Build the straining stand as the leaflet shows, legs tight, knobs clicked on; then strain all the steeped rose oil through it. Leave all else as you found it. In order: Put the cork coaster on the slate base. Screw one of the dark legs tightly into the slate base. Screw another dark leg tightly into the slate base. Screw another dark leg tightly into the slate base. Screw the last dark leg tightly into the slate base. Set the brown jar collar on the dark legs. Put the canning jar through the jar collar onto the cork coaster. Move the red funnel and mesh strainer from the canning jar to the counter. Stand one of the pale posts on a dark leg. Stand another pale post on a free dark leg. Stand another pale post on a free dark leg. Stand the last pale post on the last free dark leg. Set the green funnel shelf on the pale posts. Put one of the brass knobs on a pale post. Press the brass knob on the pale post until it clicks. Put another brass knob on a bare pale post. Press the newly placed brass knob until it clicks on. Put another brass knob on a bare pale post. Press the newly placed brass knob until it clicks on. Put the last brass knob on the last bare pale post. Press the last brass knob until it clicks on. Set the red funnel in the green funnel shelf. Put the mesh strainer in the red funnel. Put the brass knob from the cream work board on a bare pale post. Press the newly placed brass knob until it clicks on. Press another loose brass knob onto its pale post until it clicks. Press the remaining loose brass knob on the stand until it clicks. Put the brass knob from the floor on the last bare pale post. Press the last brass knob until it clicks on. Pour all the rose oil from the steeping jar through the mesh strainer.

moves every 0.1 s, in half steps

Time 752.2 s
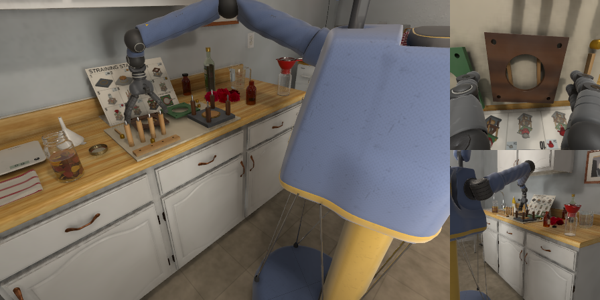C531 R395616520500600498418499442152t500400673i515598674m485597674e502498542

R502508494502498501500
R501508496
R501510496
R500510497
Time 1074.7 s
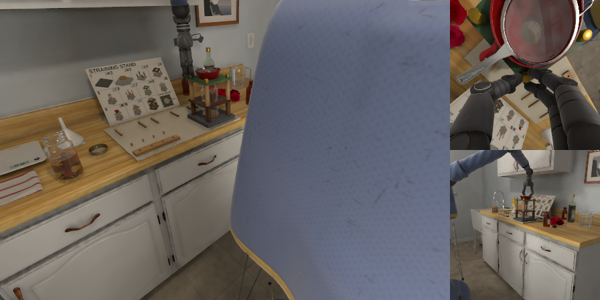C531 R451569537505600495502495400005t500484676i515514679m485509677e551463506

hold
hold
hold
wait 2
Rt500510496i500489496m500495498
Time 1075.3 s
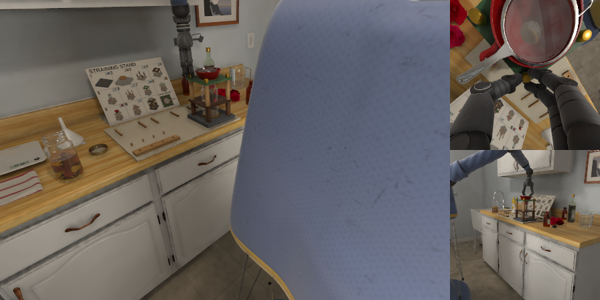C531 R451569537505600495502495400005t500484676i515515679m485509677e551463506

Rt500503499i500496499m500498500
Rt500499500i500501500m500501500
Rt500498500i500502500m500502500
Rt500497500i500503500m500503500
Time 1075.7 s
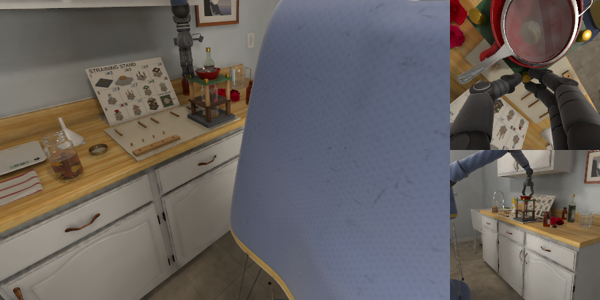C531 R451569537505600495502495400008t500482677i515516679m485510678e551463506

Rt500496500i500504500m500505500
Rt500490500i500511499m500516500
Rt500492500m500518500
Rt500495500i500506499m500511500
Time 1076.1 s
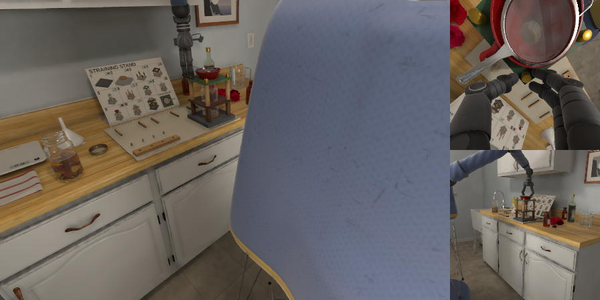C531 R451569537505600495502495400027t500474677i515524678m485522678e551463506

hold
R500496497i500499500m500499500
hold
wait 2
R500474493e492482487
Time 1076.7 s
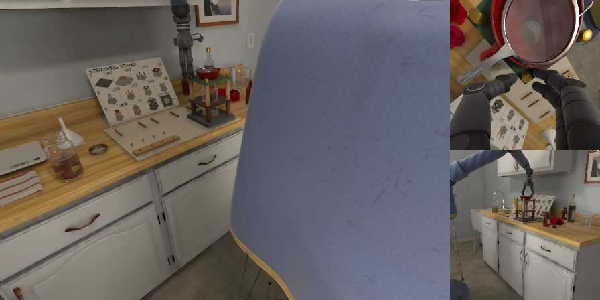C531 R451569537505600495502495400030t500473677i515526678m485526678e551463506

R501456488502500501500e495460474
R502462471509500504500e516462479
R504486455515500506500
R507500455515500506500
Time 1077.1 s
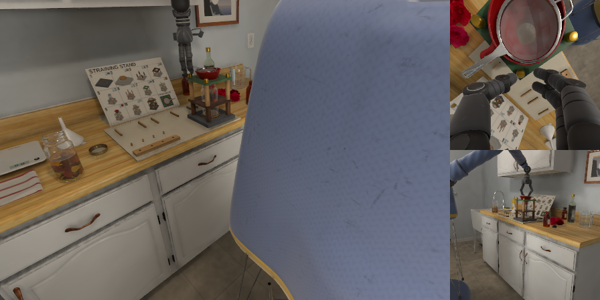C531 R451563533502600501502501400030t500473677i515526678m485526678e555456502

R504502465511500506500
hold
R497498490502500501500
hold
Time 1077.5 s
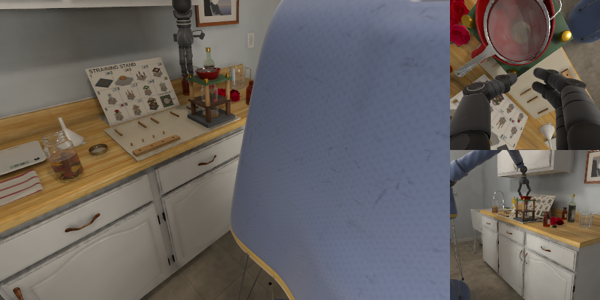C531 R451564529500600506502506400030t500473677i515526678m485526678e559455503

hold
hold
hold
R500500497
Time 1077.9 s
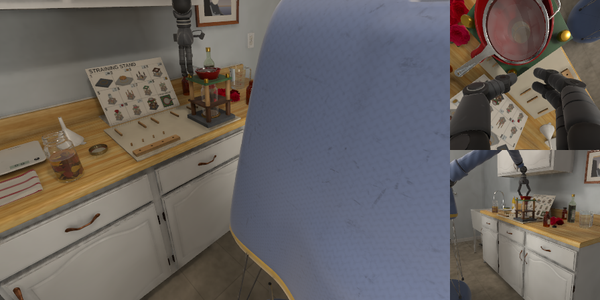C531 R451564528500600506502506400030t500473677i515526678m485526678e559455503

R500504497
R500508497
R501508496
R501510496
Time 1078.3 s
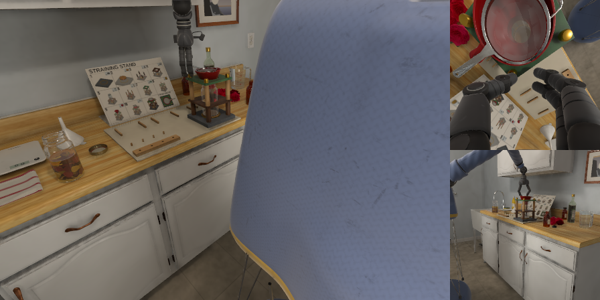C531 R451565529500600506502506400030t500473677i515526678m485526678e559456503

R501514496
R500518497
R501520498
Rt500499501
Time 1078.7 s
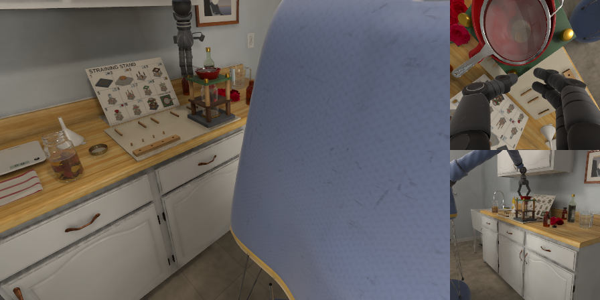C531 R451566528499600508501508400029t500474676i515526678m485526678e559456504

hold
Rt500497502
Rt500495502i500502500m500502500
R501504496t500491502i500505500m500505500
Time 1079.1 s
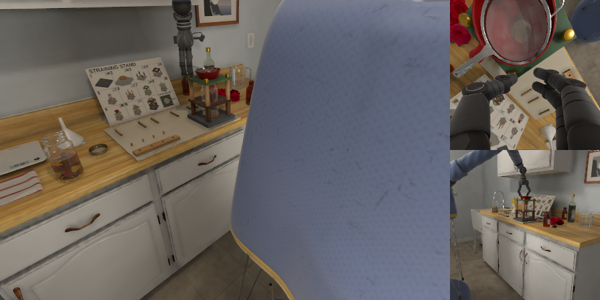C531 R451566529499600508501508400030t500473676i515526678m485526678e559456504

R501486496t500490502
R506464499496506499500t500491502
R512442501496518499500t500497500e507482490
R537436510496540502500t500502499e525484496
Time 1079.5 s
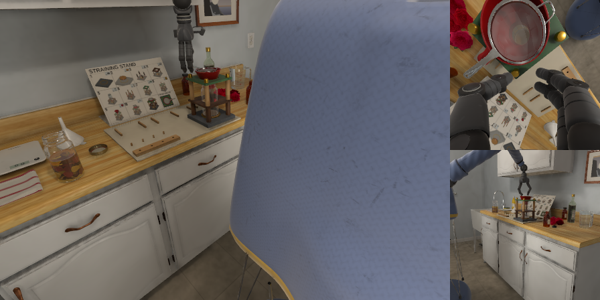C531 R453558529500600506493506400043t500465677i515530678m485531678e560454502

R570444527494566501500e550482497
R593464543494580501500t500503499e566488502
R599482547494580501500e575506514
R590500540496572502500t500501500e575524524
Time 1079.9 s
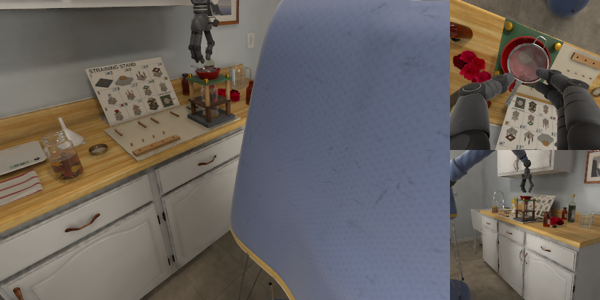C531 R472552539500600502441502419040t500468676i515530678m485531678e575451503

R577512528497562500500
R556514515498546499500
R538512506498532499500
R523508500500520500500
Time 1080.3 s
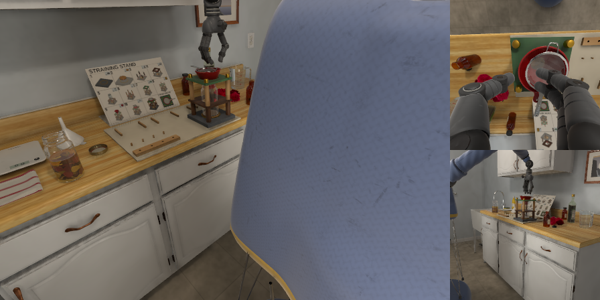C531 R483555542500600500419500441040t500468676i515530678m485531678e586456507

hold
R502498497
hold
hold
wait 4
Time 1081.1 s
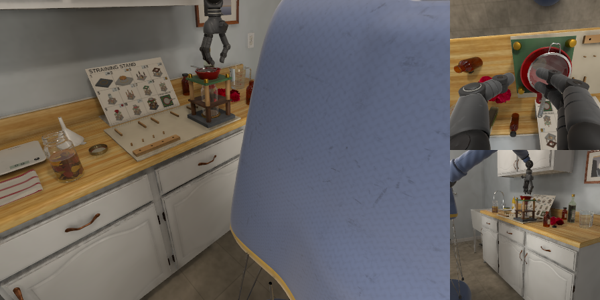C531 R484556543500600500418500442040t500468676i515530678m485531678e588457507

R501502496
R501506496
R502510497
R502510497
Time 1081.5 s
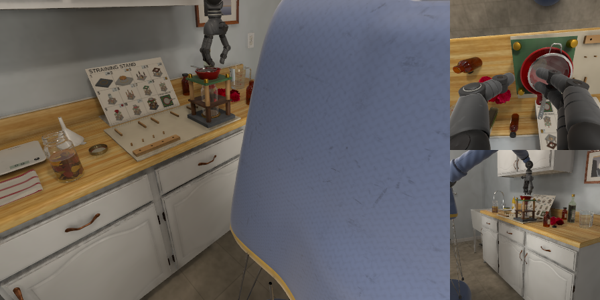C531 R484557543500600500418500442040t500468676i515530678m485531678e588458508

R501508496
R501508496
R501508496
R501508496
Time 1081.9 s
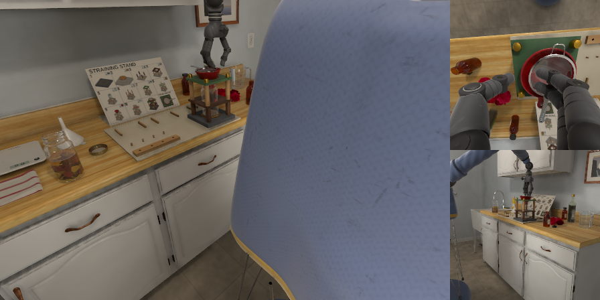C531 R484560543500600500418500442040t500468676i515530678m485531678e589459509

R500508497
R500508497
R500508497
R501506496e498504503
